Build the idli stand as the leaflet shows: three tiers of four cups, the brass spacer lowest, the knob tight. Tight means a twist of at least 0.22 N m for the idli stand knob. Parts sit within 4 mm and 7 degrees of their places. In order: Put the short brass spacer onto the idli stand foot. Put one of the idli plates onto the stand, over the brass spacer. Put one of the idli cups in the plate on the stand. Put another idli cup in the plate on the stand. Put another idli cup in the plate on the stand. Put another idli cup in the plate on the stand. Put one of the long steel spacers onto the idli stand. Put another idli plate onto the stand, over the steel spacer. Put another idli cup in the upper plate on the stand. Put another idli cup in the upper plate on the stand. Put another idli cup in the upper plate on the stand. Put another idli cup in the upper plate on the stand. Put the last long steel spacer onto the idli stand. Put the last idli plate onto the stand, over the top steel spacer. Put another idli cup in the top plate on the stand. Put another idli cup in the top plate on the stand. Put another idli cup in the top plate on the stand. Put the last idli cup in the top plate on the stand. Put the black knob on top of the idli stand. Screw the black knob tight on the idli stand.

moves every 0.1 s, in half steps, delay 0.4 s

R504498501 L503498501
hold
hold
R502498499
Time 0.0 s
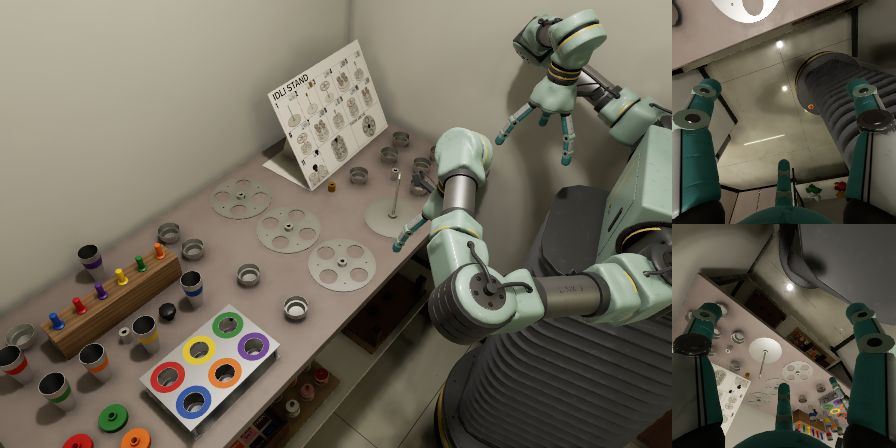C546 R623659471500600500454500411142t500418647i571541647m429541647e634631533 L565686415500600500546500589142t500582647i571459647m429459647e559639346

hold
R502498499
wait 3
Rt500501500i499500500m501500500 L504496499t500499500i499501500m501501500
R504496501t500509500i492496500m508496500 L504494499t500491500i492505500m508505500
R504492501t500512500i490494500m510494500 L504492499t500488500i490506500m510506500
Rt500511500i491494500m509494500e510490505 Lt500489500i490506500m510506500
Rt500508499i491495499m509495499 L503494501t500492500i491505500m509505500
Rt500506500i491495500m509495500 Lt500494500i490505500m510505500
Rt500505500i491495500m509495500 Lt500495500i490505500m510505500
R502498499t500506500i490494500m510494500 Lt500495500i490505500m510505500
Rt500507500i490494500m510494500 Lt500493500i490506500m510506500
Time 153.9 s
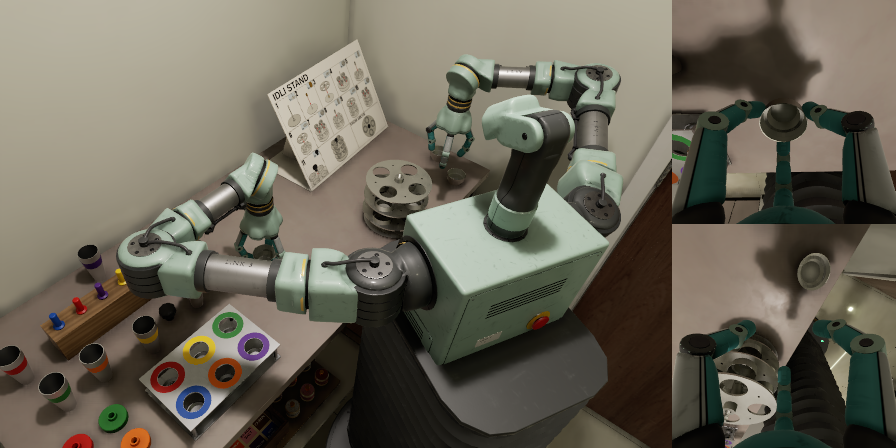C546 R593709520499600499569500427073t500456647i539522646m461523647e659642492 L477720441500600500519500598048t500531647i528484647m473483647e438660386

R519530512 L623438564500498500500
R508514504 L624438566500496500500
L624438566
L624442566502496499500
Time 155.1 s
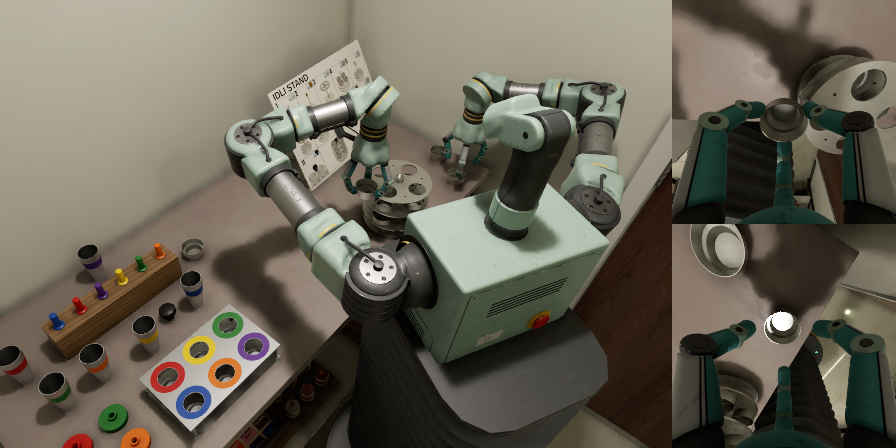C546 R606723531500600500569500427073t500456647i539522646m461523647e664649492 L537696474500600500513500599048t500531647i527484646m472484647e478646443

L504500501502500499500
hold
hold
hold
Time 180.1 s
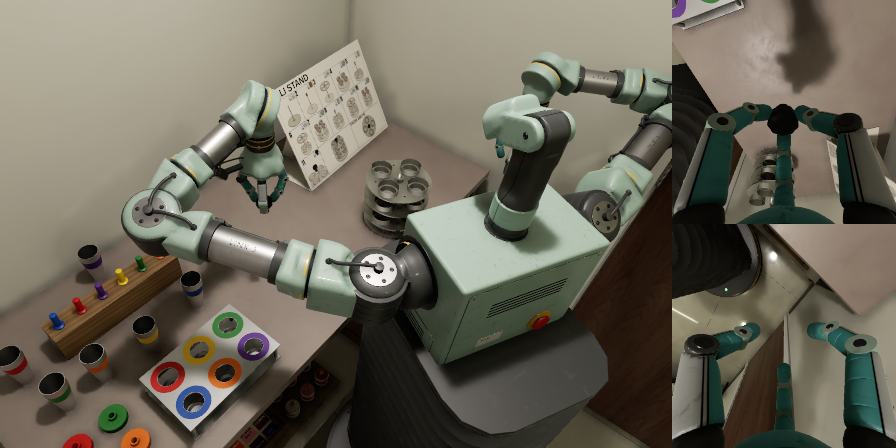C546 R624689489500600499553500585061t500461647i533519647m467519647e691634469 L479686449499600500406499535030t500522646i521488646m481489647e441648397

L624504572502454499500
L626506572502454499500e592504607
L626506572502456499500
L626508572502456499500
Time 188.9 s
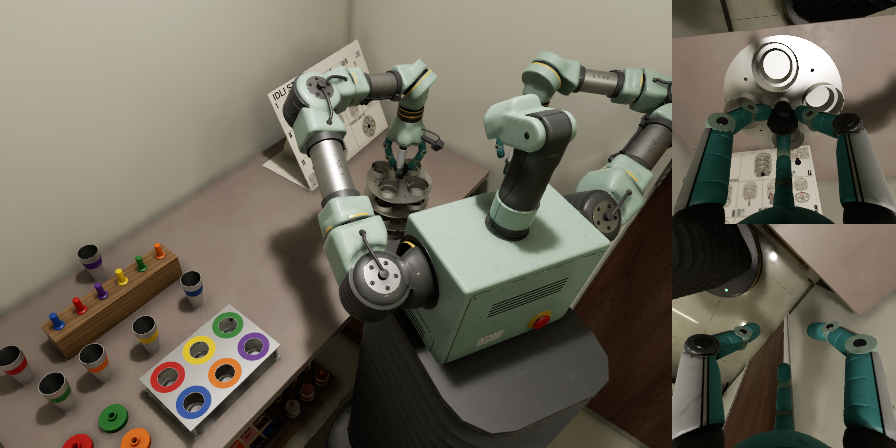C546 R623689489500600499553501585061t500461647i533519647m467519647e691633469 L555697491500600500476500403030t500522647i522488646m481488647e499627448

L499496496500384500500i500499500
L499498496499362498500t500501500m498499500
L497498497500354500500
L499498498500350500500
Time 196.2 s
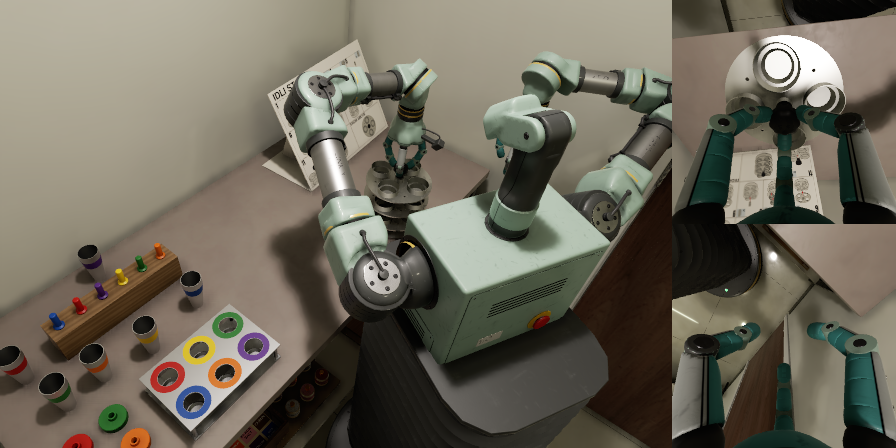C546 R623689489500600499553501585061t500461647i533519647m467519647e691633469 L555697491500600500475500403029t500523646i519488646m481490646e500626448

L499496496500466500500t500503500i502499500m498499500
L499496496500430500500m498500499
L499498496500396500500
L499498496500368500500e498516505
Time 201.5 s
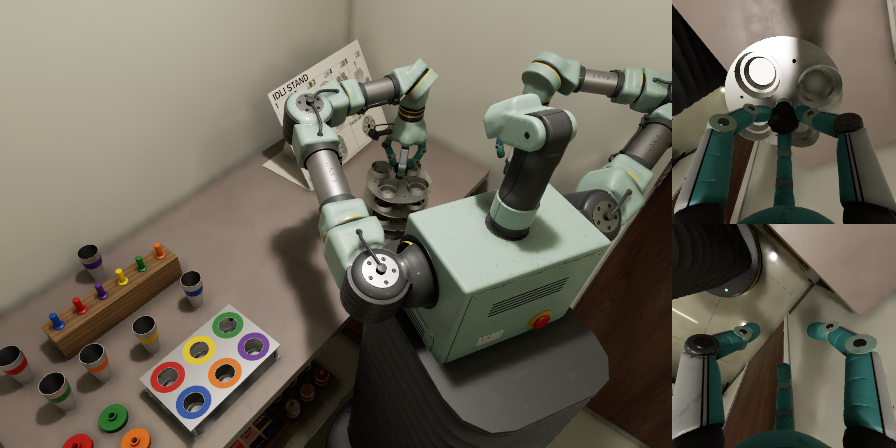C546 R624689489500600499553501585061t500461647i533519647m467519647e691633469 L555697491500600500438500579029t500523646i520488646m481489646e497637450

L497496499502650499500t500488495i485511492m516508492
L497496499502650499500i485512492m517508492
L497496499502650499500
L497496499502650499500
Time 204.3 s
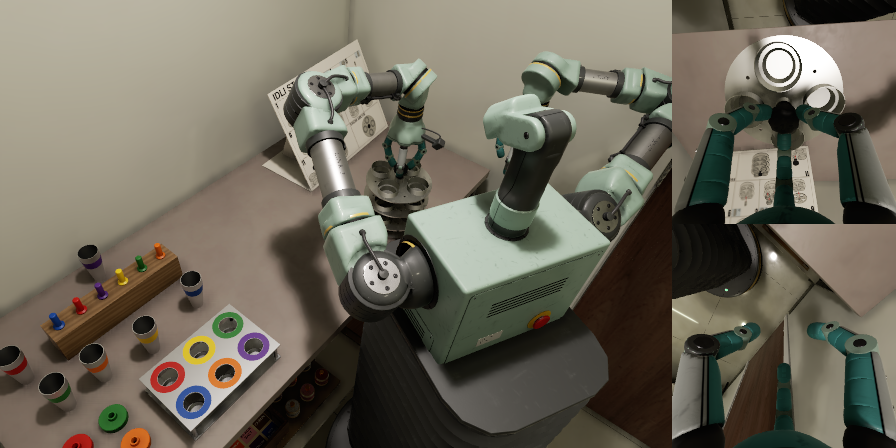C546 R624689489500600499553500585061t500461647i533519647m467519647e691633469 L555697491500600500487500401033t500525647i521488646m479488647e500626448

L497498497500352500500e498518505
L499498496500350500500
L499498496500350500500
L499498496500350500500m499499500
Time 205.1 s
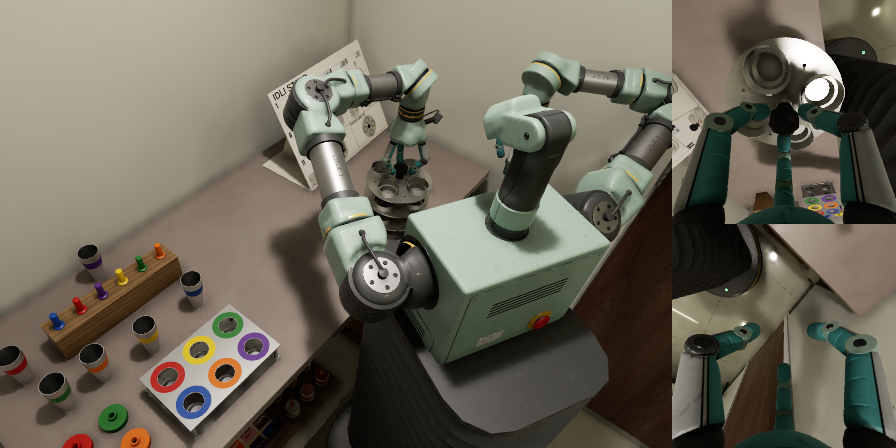C546 R624689489500600499553501585061t500461647i533519647m467519647e691633469 L555697491500600500596500471038t500527647i523486647m477487647e499629449

L499498498500350500500
L499498498500350500500e498524507
L499496498500350500500
L499498496500350500500
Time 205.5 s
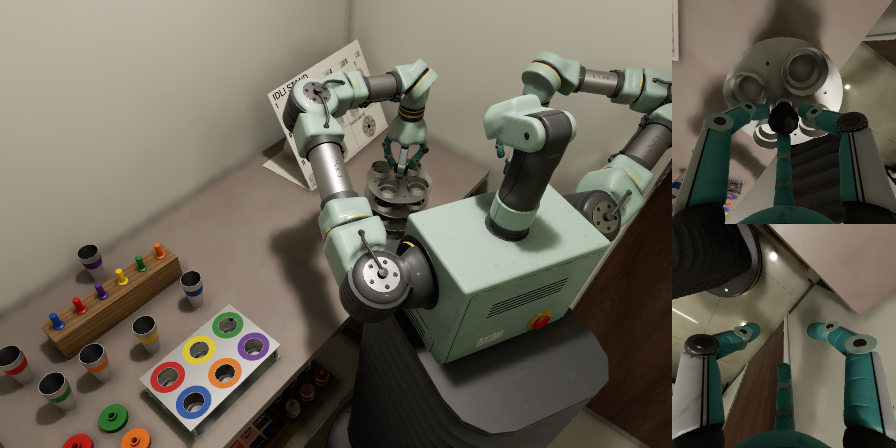C546 R624689489500600499553501585061t500461647i533519647m467519647e691633469 L555697491500600500586500551038t500527647i523486647m477486647e499631449

L499498496500350500500
L499498496500350500500
L499498496500350500500
L499498496500350500500
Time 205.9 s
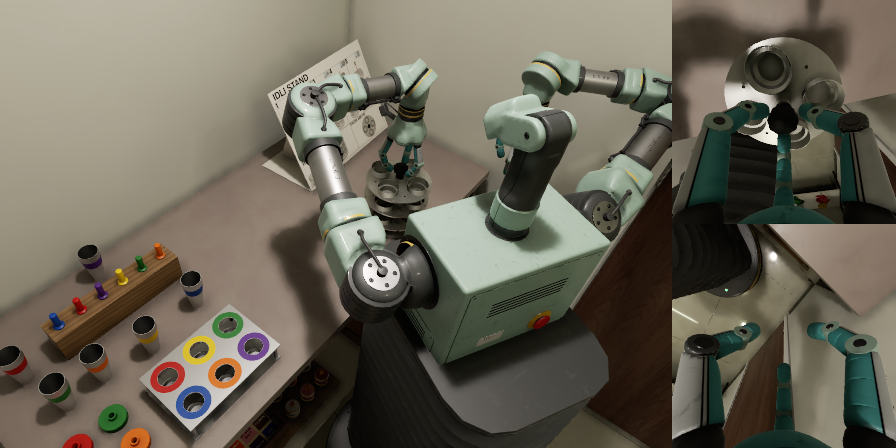C546 R623689489500600499553500585061t500461647i533519647m467519647e691633469 L555697491500600500521500598040t500528647i524486647m476486647e498634450

L499498496500350500500
L499496498500350500500
L499498496500350500500e503534509
L499498496500350500500
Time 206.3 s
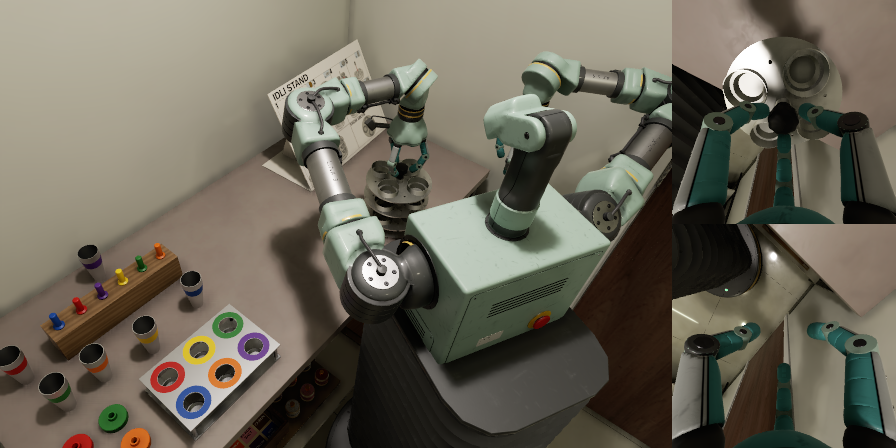C546 R624689489500600499553501585061t500461647i533519647m467519647e691633469 L555697491500600500443500582040t500528647i524486647m476486647e497637450

L499498496500350500500
L499498496500350500500
L501498497500350500500
L499498498500356500500
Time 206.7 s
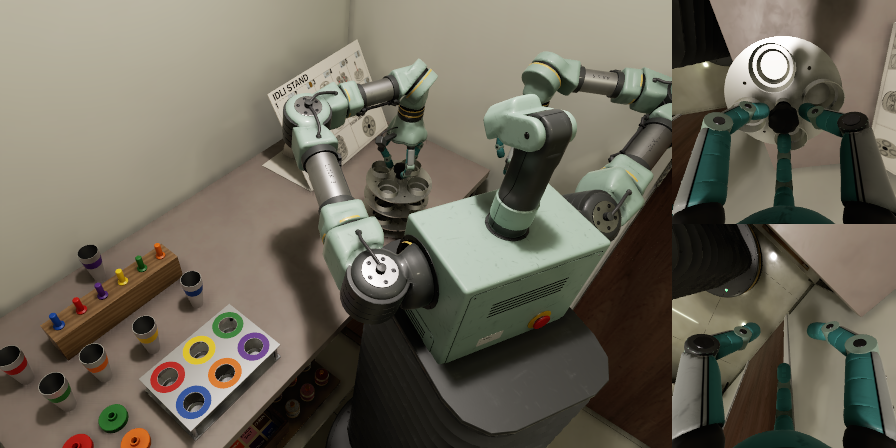C546 R624689489500600499553501585061t500461647i533519647m467519647e691633469 L555697491500600500401500514040t500528647i524486647m476486647e497641451

L499498496499394498500
hold
hold
L499496496500492500500
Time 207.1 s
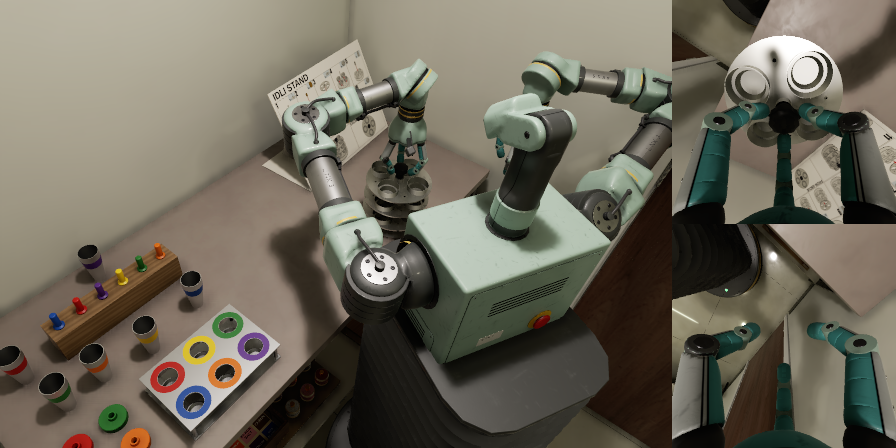C546 R624689489500600499553501585061t500461647i533519647m467519647e691633469 L555697491500600500422500437040t500528647i524486647m476486647e497646452

hold
hold
hold
L499498498500506500500t500494500i495502500m505503500
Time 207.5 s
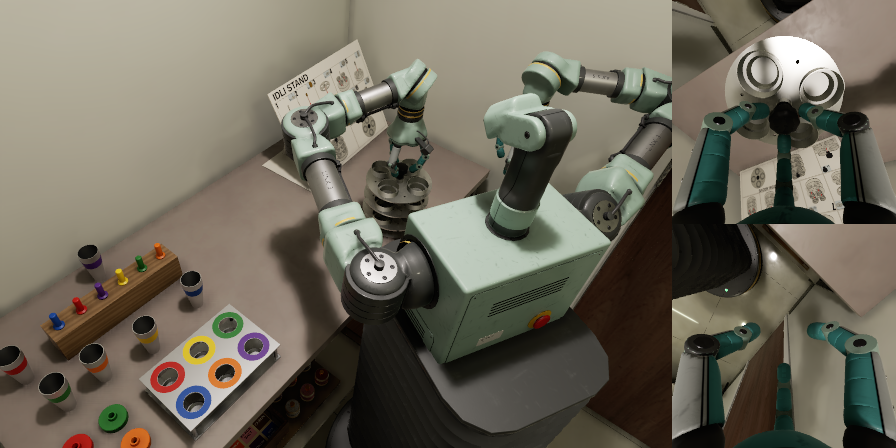C546 R623689489500600499553501585061t500461647i533519647m467519647e691633469 L555697491501600500441500419040t500528647i524486647m476486647e497648452

L499500498500512500500
L499500498500520500500i495503500m505503500
L499498498500534500500t500500499i495503500m505503500
L499498498502568499500t500496498i497503498m505502498
L499498498502604499500t500490496i491506495m511505495
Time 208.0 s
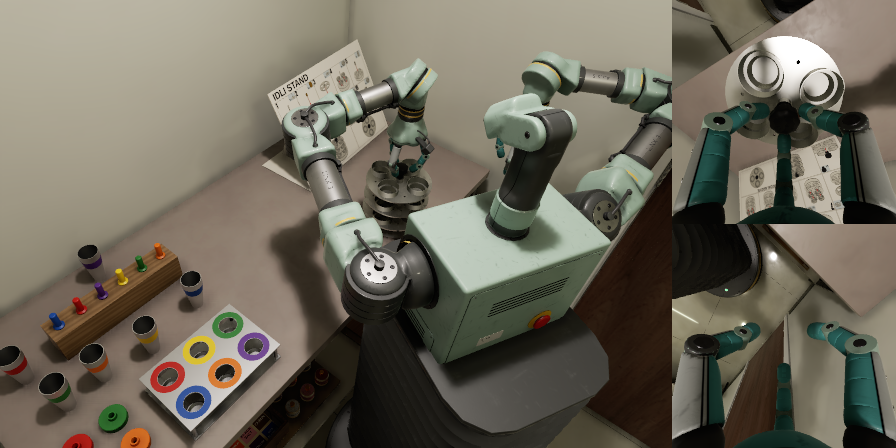C546 R624689489500600499553501585061t500461647i533519647m467519647e691633469 L555697491500600500440500420036t500525647i522487647m478487647e497647452

L499498498502632499500t500485494i486509492m517508491
L499498496500644500500t500484494i484510492m517509491
L499498498500648500500
L499498498500650500500i484510492
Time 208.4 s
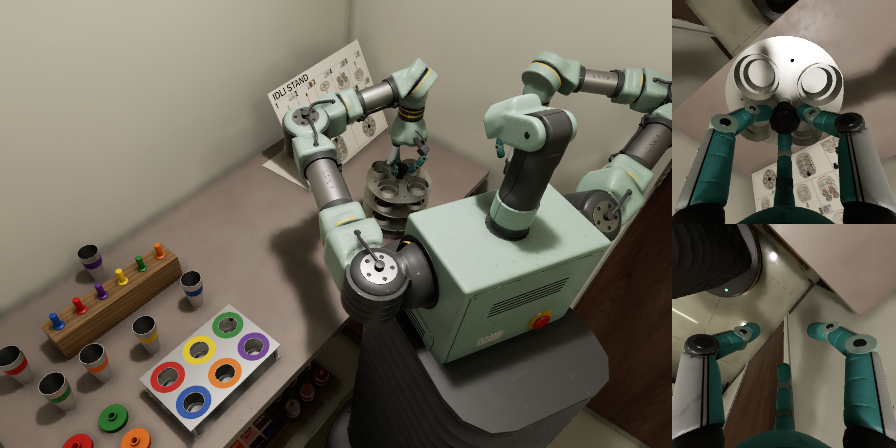C546 R624689489500600499553501585061t500461647i533519647m467519647e691633469 L555697491500600500418500443030t500524647i520488647m480490647e497645452

L499498498502650499500
L499496498502650499500
L499498498502650499500
L499498498502650499500e506484498
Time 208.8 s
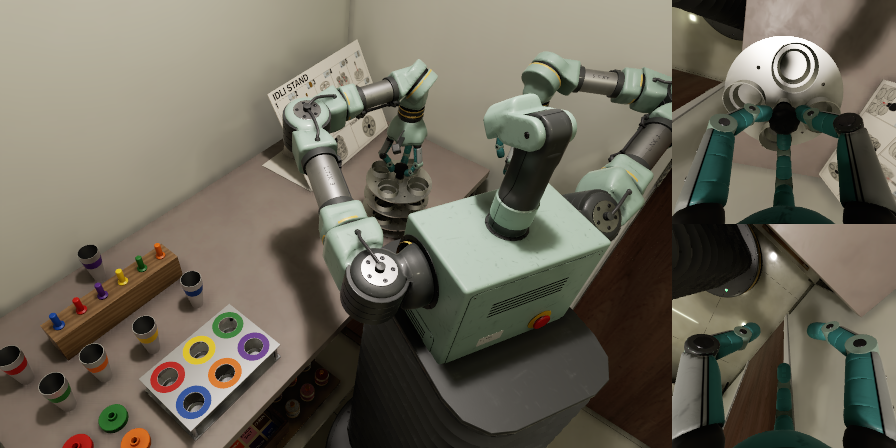C546 R623689489500600499553500585061t500461647i533519647m467519647e691633469 L555697491500600499400500508029t500523646i519488646m481489646e497641451

L499498498500650500500
L499498498500652500500
L499498498502652499500
L499498498502652499500
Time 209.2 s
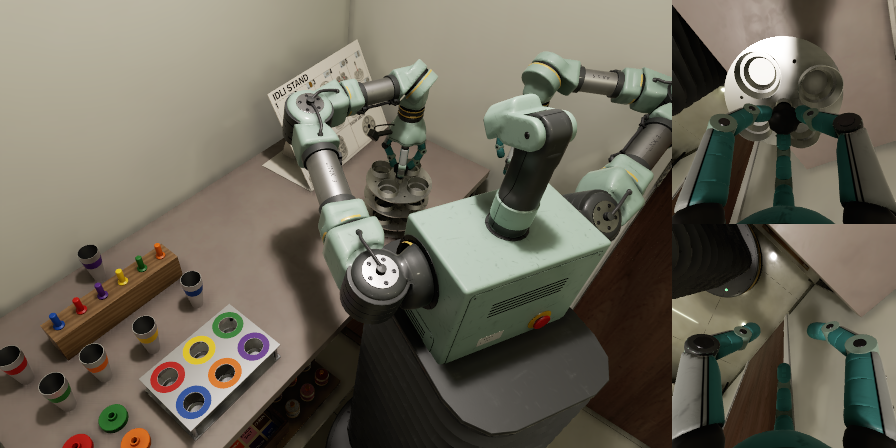C546 R623689489500600499553500585061t500461647i533519647m467519647e691633469 L555697491500600500438500579029t500522646i519488646m482489647e498636450

L499496498502650499500
L499496498500650500500
L499498498500650500500t500488495i485512491m516511491
L499498498500650500500
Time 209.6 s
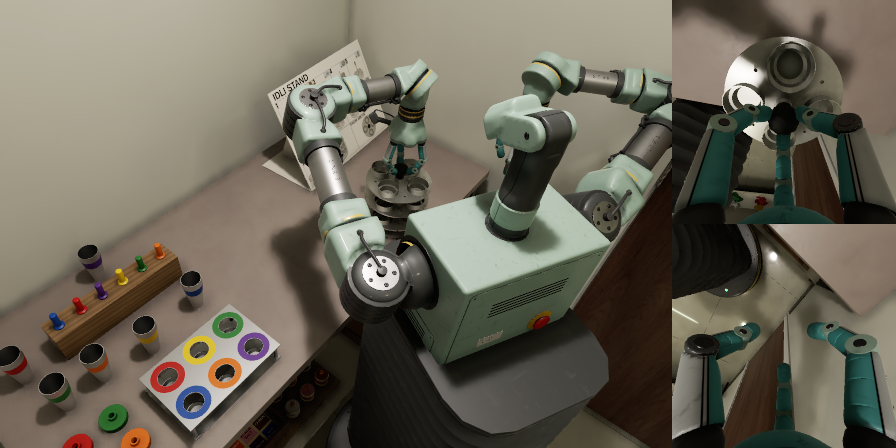C546 R624689489500600499553501585061t500461647i533519647m467519647e691633469 L555697491500600500516500599029t500522646i519487646m481488647e498633450

L499498498501650497500
L499496498501652497500
L499496498502652499500e503498501
L499498498502652499500
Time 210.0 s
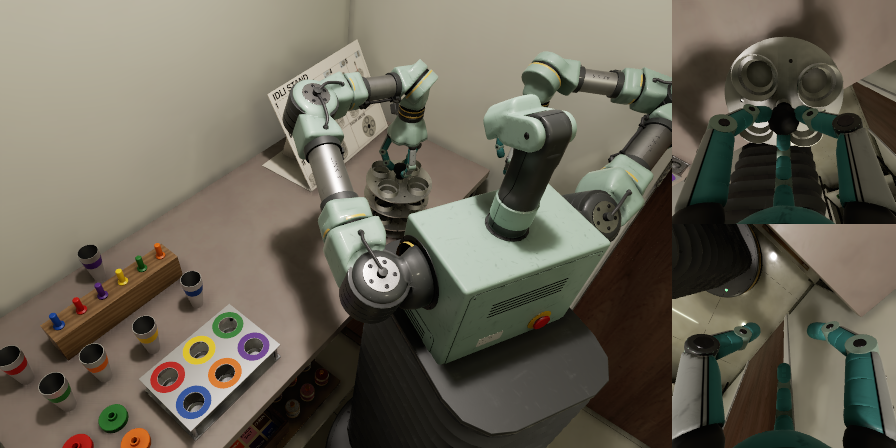C546 R623689489500600499553500585061t500461647i533519647m467519647e691633469 L555697491500600500583500555029t500522646i519487646m481488647e499631449

L499498498502650499500
L499498498500650500500i486513492
L499496498500650500500
L501496497500652500500
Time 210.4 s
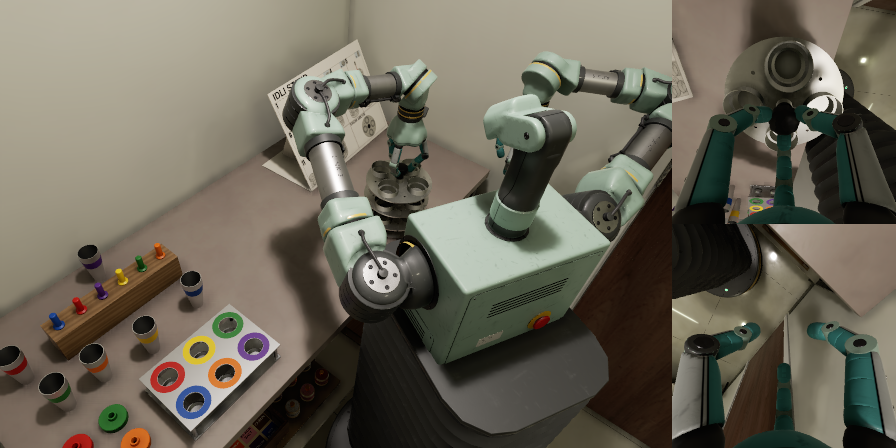C546 R623689489500600499552500585061t500461647i533519647m467519647e691633469 L555697491500600500597500476029t500522646i518488646m480489647e499629449

L501498497502652499500
L501498497502644499500
L501496497502604499500
L499496498500560500500
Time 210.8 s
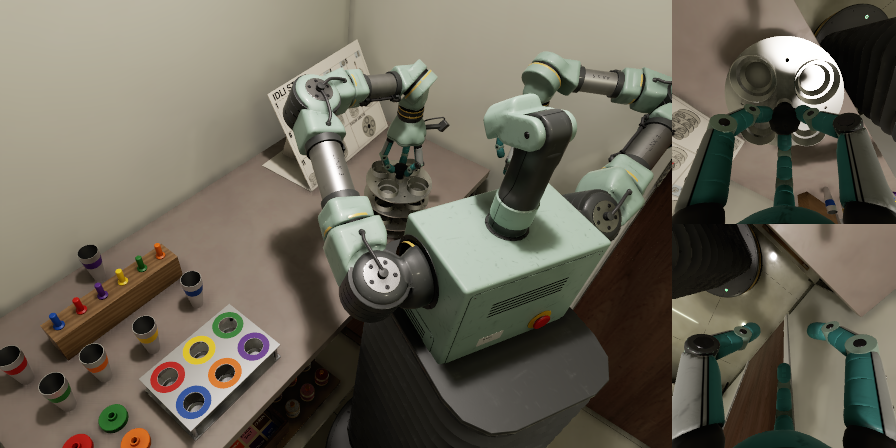C546 R624689489500600499553501585061t500461647i533519647m467519647e691633469 L555697491500600499539499408029t500523647i518488646m480490646e500628448

hold
hold
hold
hold
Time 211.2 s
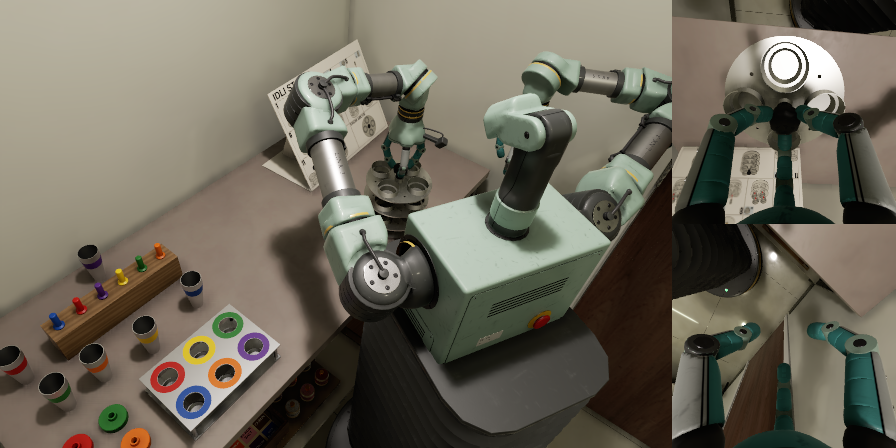C546 R623689489500600499553501585061t500461647i533519647m467519647e691633469 L555697491500600500477500403029t500523647i519489646m480490646e500627448

hold
L499496496502496499500t500493498i493506497m509504497
L498496494502490499500t500499500i499500500m500501500
L498496494502480499500t500502500i501499500m499499500
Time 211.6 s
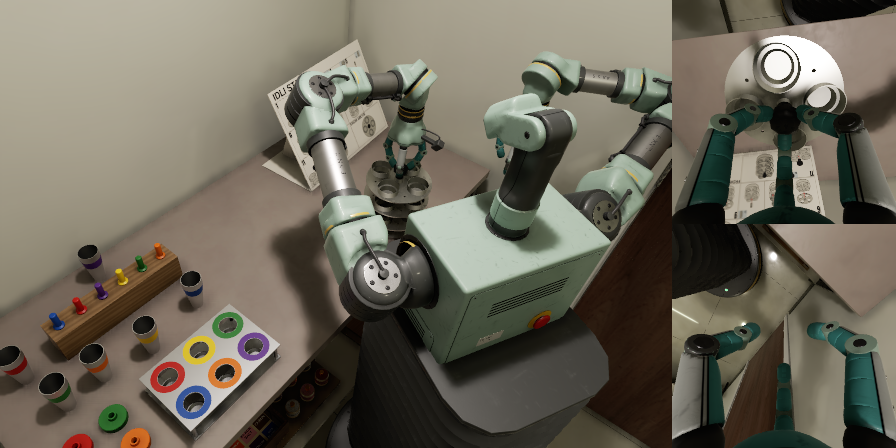C546 R624689489500600499553501585061t500461647i533519647m467519647e691633469 L555697491500600499474499403029t500523647i519489646m481490646e500627448

L498498494500466500500t500503500i502499500m498499500
L499498496500432500500t500503499i503499499m497499499
L499498496500396500500
L499498496500368500500t500501500
L499498496500356500500i501499500m498499500
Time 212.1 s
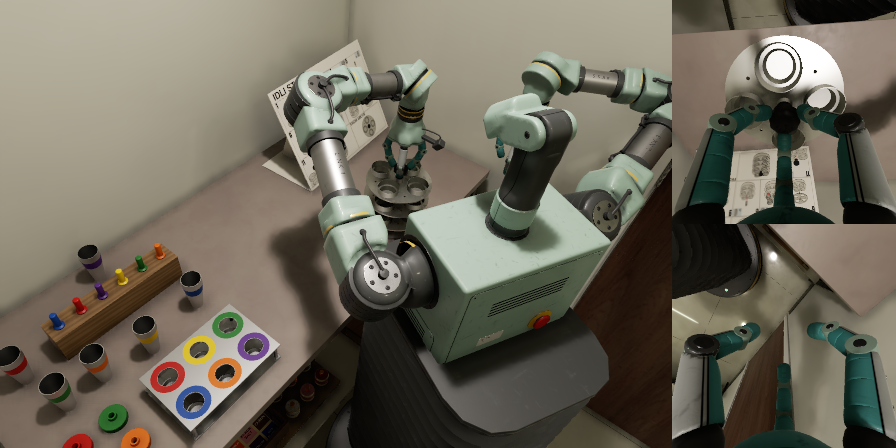C546 R624689489500600499553501585061t500461647i533519647m467519647e691633469 L555697491500600500483500402033t500526647i521488647m479488647e500626448

L499498496500352500500e498518505
L499498496500350500500i501499501
L499498496500350500500
L499498496500350500500m500499501
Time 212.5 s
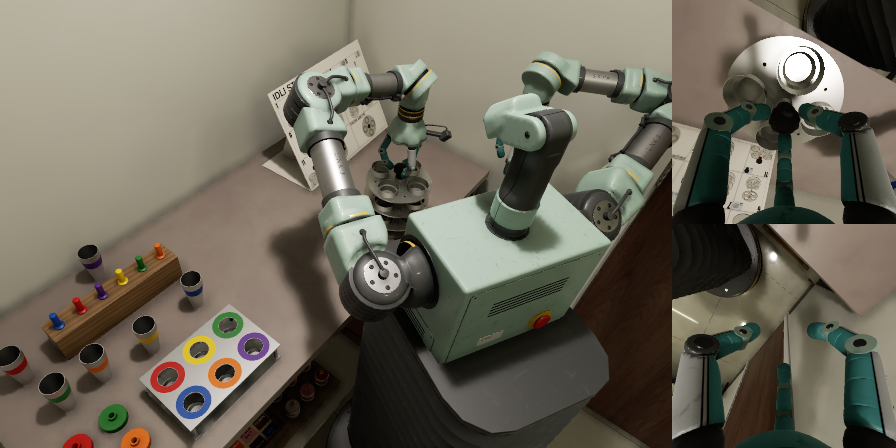C546 R624689489500600499553501585061t500461647i533519647m467519647e691633469 L555697491500600500544500410038t500528647i523487646m477488646e500627448

L499498496500350500500m500499500
L499498496500350500500
L499496498500350500500
L499496498500350500500
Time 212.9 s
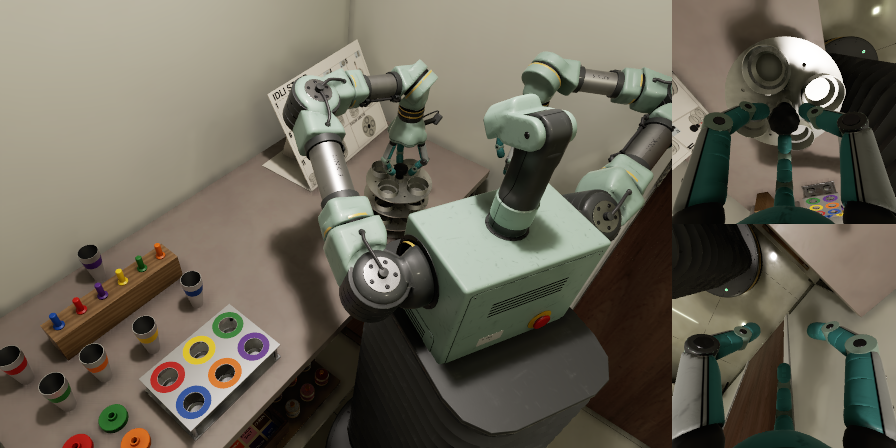C546 R624689489500600499553501585061t500461647i533519647m467519647e691633469 L555697491500600500596500471040t500528647i524486647m476487646e499629449

L499498496500350500500
L499498496500350500500
L499498496500350500500
L499498496500348500500e498524507
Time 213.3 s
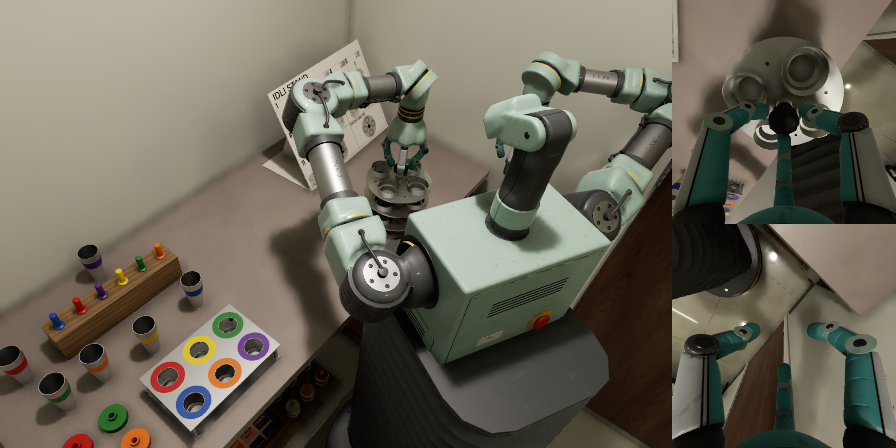C546 R624689489500600499553500585061t500461647i533519647m467519647e691633469 L555697491500600500587500550040t500528647i524486647m476486646e499631449

L499498496500348500500
L499498496500350500500
L499498498500350500500
L499498496500350500500
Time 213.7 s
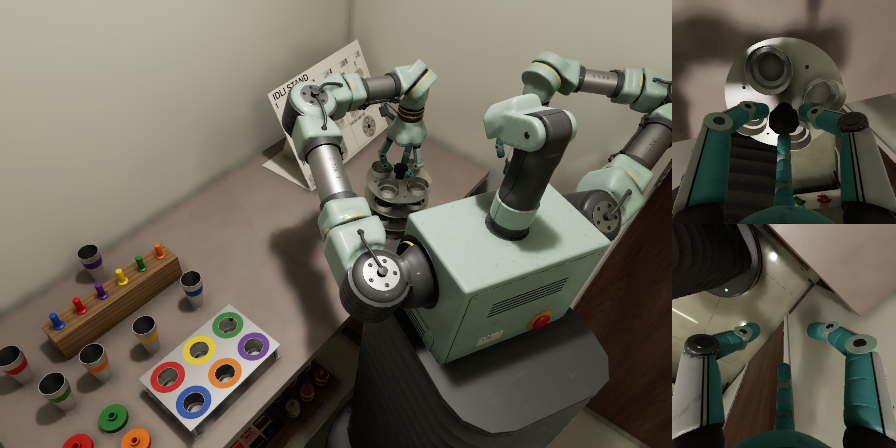C546 R624689489500600499553500585061t500461647i533519647m467519647e691633469 L555697491500600500522500598040t500528647i524486647m476486646e498633450

L499498498500350500500
L499496496500350500500
L501498496500350500500e503532508
L499498496500350500500
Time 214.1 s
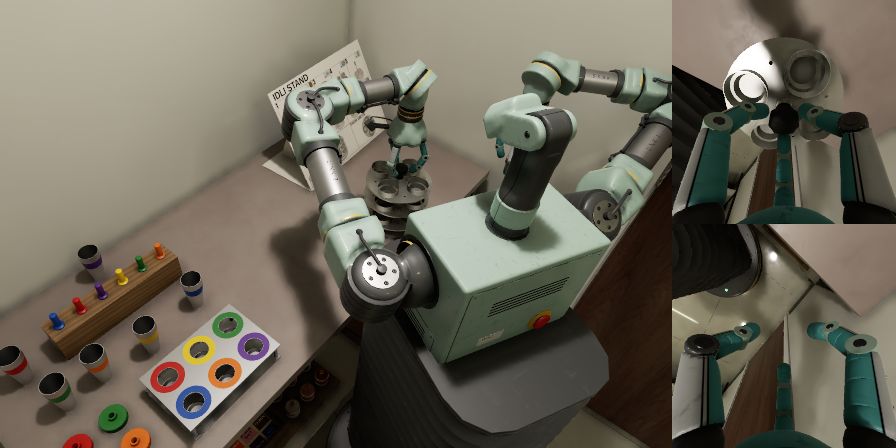C546 R623689489500600499553501585061t500461647i533519647m467519647e691633469 L555697491500600500443500582040t500528647i524486647m476486646e497637450

L499498496500350500500
L499498498500350500500
L499496498500350500500
L499498496500356500500
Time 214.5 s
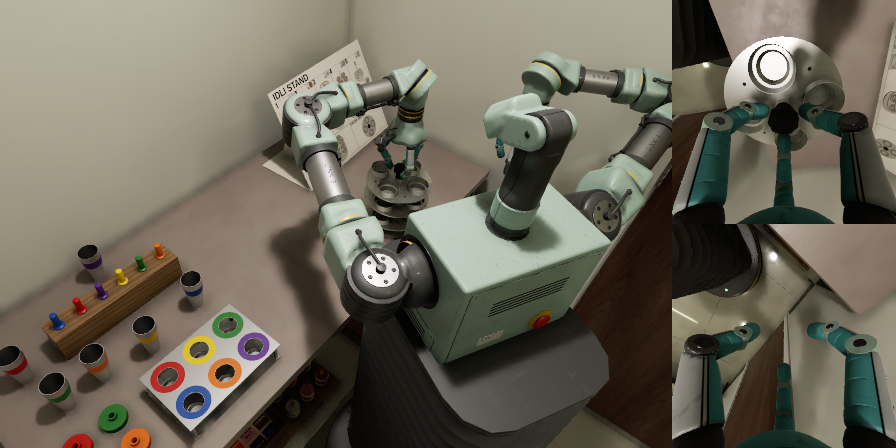C546 R624689489500600499553501585061t500461647i533519647m467519647e691633469 L555697491500600500401500514040t500528647i524486647m476486646e497641451

L499496496500394500500
L499498496
hold
hold
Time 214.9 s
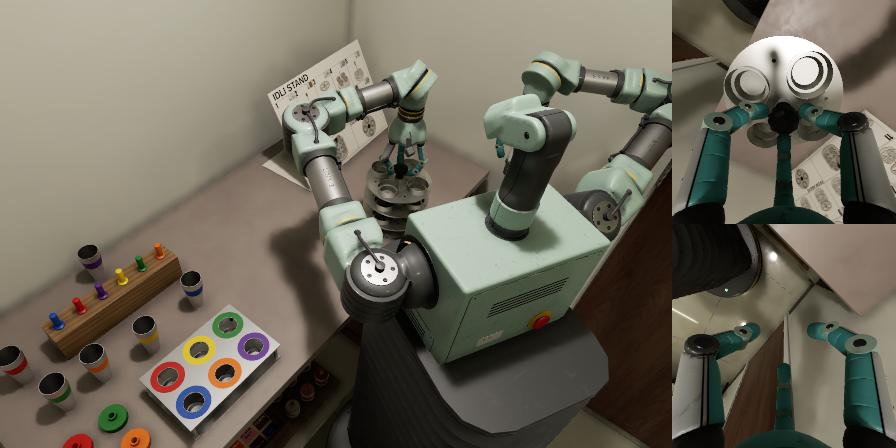C546 R624689489500600499553501585061t500461647i533519647m467519647e691633469 L555697491500600500428500431040t500528647i524486647m476486646e497645452

hold
hold
L499498496500502500500t500494500i495503500m504502501
L499498498500506500500
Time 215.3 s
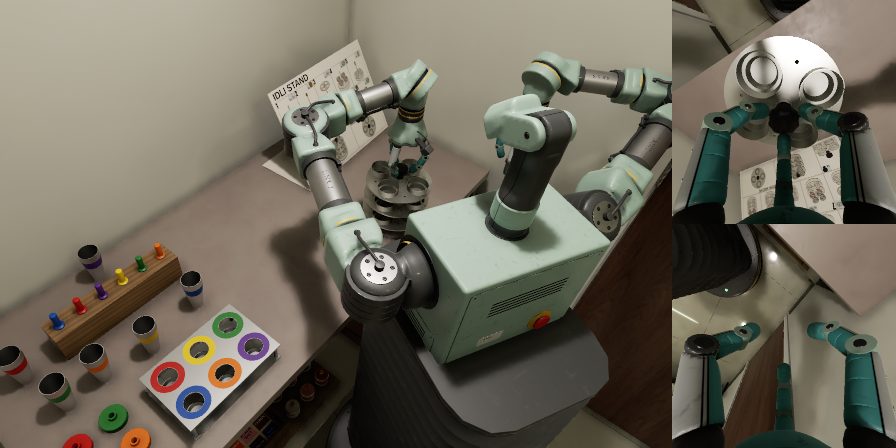C546 R624689489500600499553501585061t500461647i533519647m467519647e691633469 L555697491500600500441500419040t500528647i524486647m476486646e497647452

L499498498500516500500t500494500m504502500
L499498498500524500500t500499500i499501500m505503500
L499502498502546499500m503502499
L499506498501574497500t500487494i485509493m515508493
L499508496499598498500t500477489i475515485m525513485
